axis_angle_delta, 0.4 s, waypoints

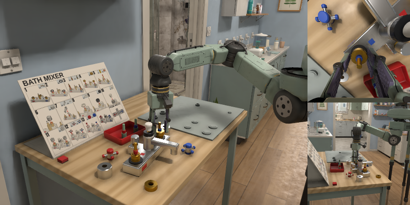R 674 41 72, 0 0 -100, 75 67 0, 41. Base. Camera 366 866 495, 35 -87 -34, -93 -38 0

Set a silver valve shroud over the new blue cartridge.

position: 0.0 0.0 1.3; rotation: -0.19 -0.65 -0.74 0.3; gripper: 4.8
base: 0.0 0.0 0.0
